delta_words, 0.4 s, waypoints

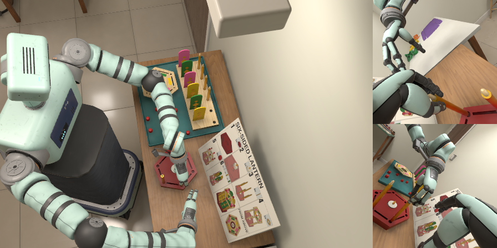R 30 1239 205, 5 95 32, 28 -32 90, 81, tips 13 -10 103, 18 89 104, 3 90 105. L -1 1286 312, 1 100 0, -37 0 93, 7, tips 13 -30 105, 20 -49 106, 5 -49 105. Base. Camera 1439, 1 92 39, 100 -2 0

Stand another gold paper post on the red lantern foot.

R right 0t500500500i500500500 L right 1 down 1 away 1 tipaway 0 close 3t500498499i500501500m500500500 B500500500
